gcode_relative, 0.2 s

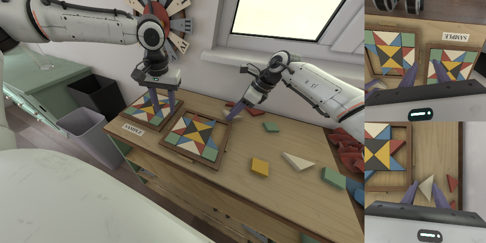R 617 21 39, 4 32 -95, 99 -13 0, 48. L 442 266 104, 8 2 -100, -23 97 0, 52. Base. Head 27 46. Camera 142 36 424, 62 31 -72, 45 -89 0

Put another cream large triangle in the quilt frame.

T1 G91 G1 X-0.6 Y0.1 Z13.5 A0.0 B0.0 C0.0 S42.8
